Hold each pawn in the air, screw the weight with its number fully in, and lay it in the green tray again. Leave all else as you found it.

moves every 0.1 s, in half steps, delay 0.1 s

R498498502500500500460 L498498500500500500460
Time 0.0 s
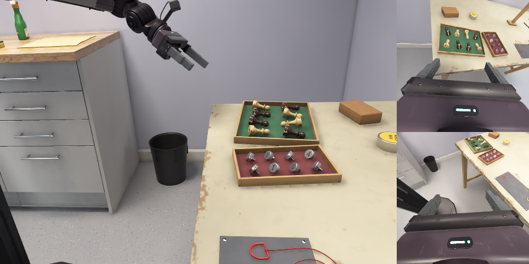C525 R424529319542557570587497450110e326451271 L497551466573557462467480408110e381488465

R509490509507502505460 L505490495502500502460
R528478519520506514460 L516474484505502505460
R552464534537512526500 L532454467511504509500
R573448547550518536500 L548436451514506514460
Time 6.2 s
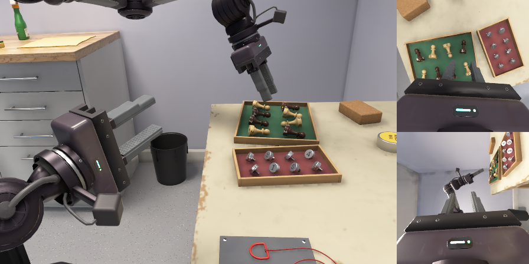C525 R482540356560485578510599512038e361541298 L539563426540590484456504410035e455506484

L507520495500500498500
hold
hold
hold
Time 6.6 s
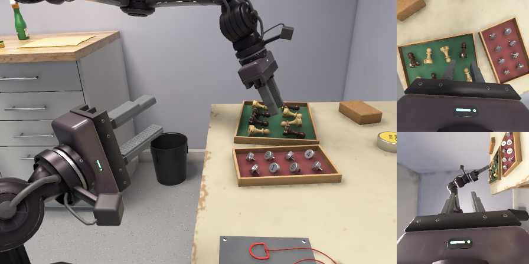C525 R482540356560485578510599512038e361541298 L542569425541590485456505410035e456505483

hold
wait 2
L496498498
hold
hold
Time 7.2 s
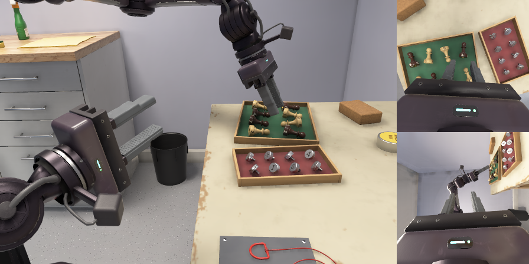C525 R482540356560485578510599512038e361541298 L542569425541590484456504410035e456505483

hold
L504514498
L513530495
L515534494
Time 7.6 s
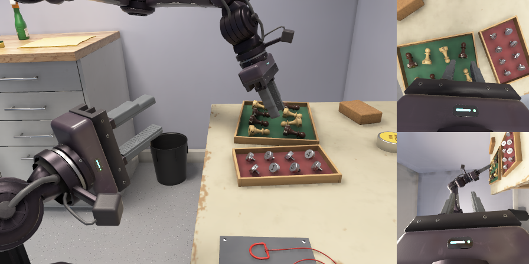C525 R482540356560485578510599512038e361541298 L543572424541590484456504410035e457504483

L515534494
L513534493
L511530495
L506520499
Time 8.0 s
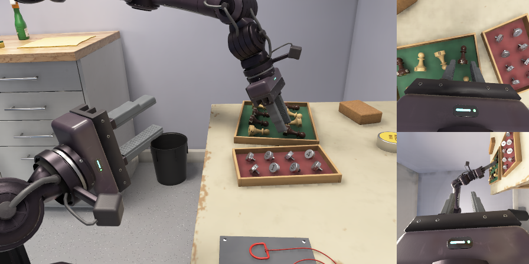C525 R482540356560485578510599512038e361541298 L547580423541590485456505410035e461501480

L502510498498500500464
hold
L498498500
hold
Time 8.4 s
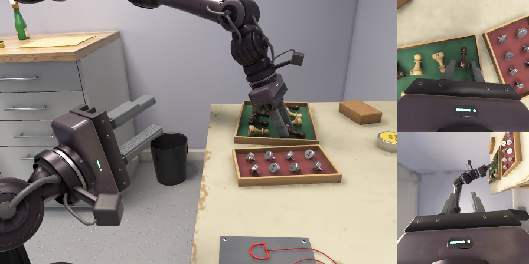C525 R482540356560485578510599512038e361541298 L548582422541590484456504410032e463499479

hold
hold
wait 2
L496470500
L491444495500506500500
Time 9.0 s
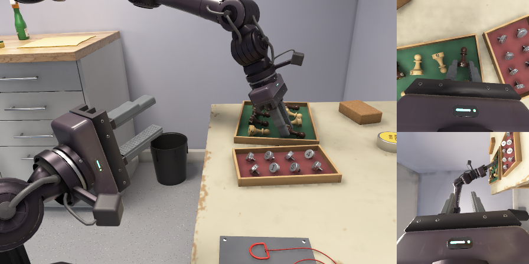C525 R482540356560485578510599512038e361541298 L548582423540590484456504410025e463499479

L469436474500524500500
L445440451500544500500
L429444433500560502500
L420448424500570502500e504490498
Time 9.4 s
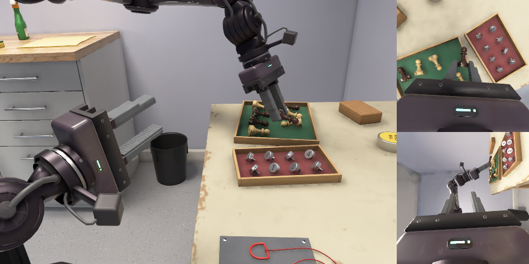C525 R482540356560485578510599512038e361541298 L540568415536590475436504423025e460503481

L417450422500574502500e515476494
L415448420500576504500e524474487
L415448420500576504500e535464478
L415446420500574502500
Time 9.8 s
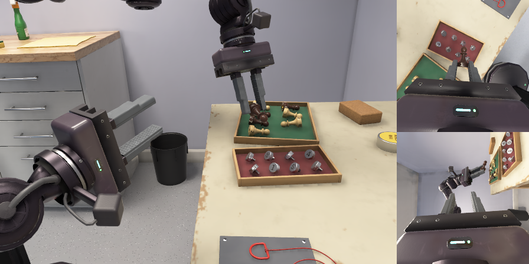C525 R482540356560485578510599512038e361541298 L523557398516590460405503469025e461500480

L413448421500574502500
L415448422500574504500
L415448420500574504500
L417450422498572504500
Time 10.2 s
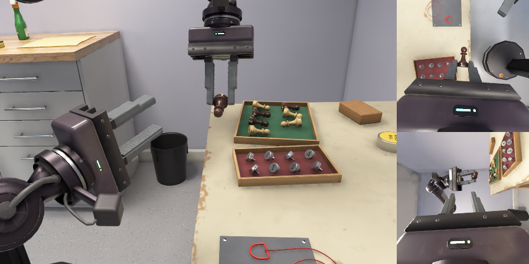C525 R482540356560485578510599512038e361541298 L505546381491591459403501524025e470489473

L431458438498560504500
L449468456500544502500
L471482476500524502500
hold
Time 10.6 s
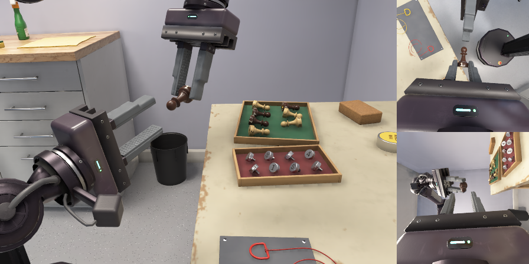C525 R482540356560485578510599512038e361541298 L492538368474590466420500560025e478474461

L498500502498500500500
hold
hold
hold
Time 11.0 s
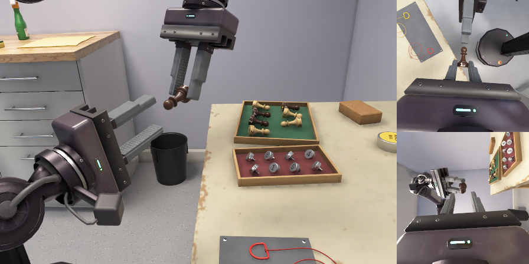C525 R482540357560485578510599512038e361541298 L492539368473590465421500561025e478474461

hold
R496498500
R494498499
hold
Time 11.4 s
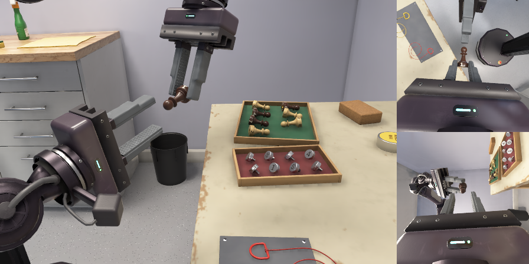C525 R482540356560485578510599512038e361541298 L492539368473590465421500561025e478474460

hold
hold
R511494513
R525492529
R532490540
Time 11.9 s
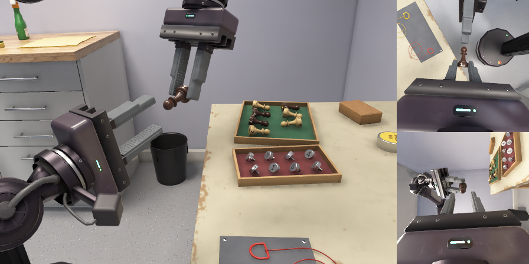C525 R483540357560485578510599512038e362541299 L491538368474590465421500561025e478474460

R533490542
R530490540
R522490533
R512494520
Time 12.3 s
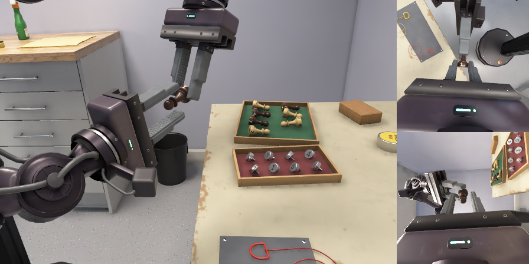C525 R490538366560485578510599512038e370540304 L492539368473590465421500561025e478474461

R503496508500502500462
hold
hold
hold
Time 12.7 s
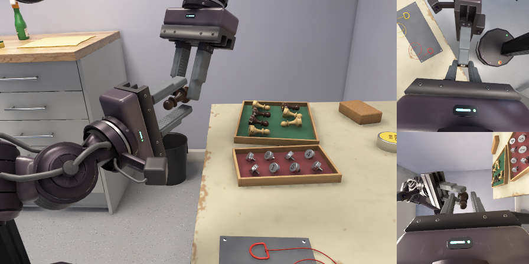C525 R492537369561485578510599512038e372539306 L492538368473590465421500561025e478474460

R498498502
hold
L496498500500500500512
hold
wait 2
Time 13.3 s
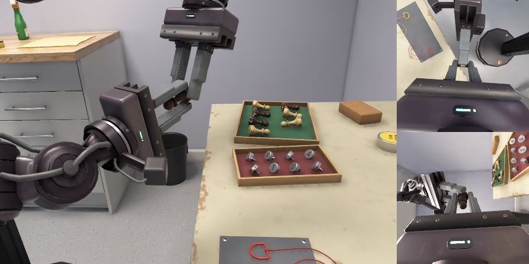C525 R492537369561485578510599512026e372540306 L492538368473590465421500561025e478473460

hold
hold
hold
hold
L512492520
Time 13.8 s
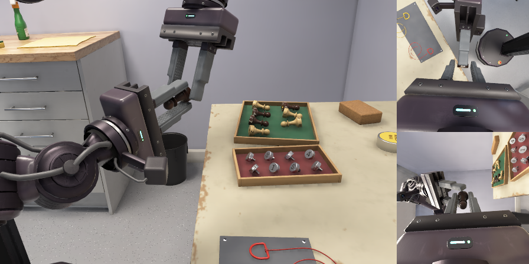C525 R492537369561485578510599512026e372539306 L491538368473590465421500561037e478473460

L526488537502498500500e493494511
L530494536508486501500e494482503
R496498500 L527504525514470502491e497476494
R494498497496500496500 L527518513522448505500e502476486
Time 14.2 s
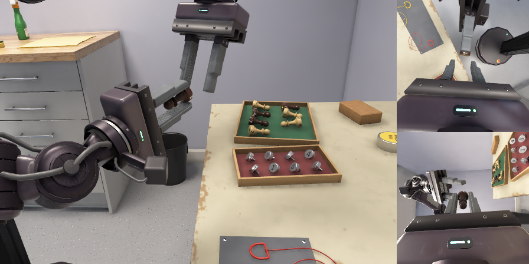C525 R493537369561485578510599512026e372539306 L497538375475591467416497555037e476473462

R493498495491502487500 L527530507530430505500e509478475
R487500488477506469500 L527536507530420501500
R482502484461510451500 L529534507528418499500
R478500481453512440500 L527532507524418499500
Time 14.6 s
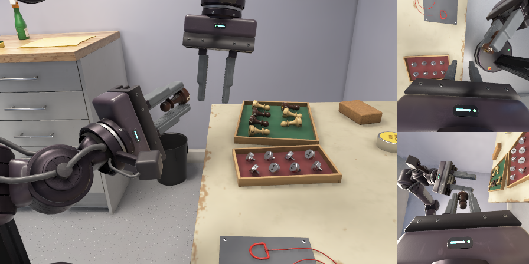C525 R491538367561485578526596498026e371539304 L504545376488596476401488502028e477469459

R476500479451512436500 L528534505521418496500
R476502479451512436500 L530534505517418492500
R478502479451512436500 L529534507515416490500
R478500479449512436500 L529534507512416487500
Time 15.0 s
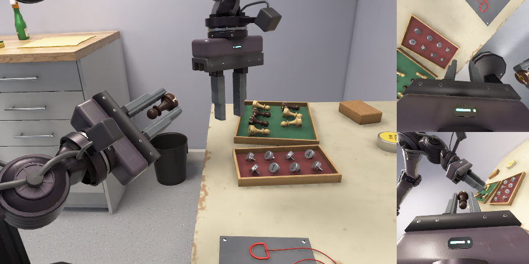C525 R486538363561484578565566462026e367535296 L511553378502599489419496442028e480465452

R476500477449512436500 L529534507508416485500
R476500479451512434500 L529534507506416483500
R476502479451512434500 L527532507502418480500e511484443
R478502479451514436500 L528532505499418478500e509486443
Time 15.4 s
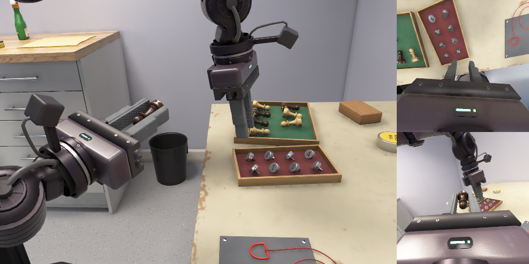C525 R482539358560484578580508440026e364530290 L518561379517599502470507405028e483464444

R476502479449514436500 L530532505497418473500e509490437
R476502479449512436500 L529534507495420471500e511502437
R478500479453512438500 L527532507491424471500e511512441
R484502484461510451500 L521526507491438475500e509518457
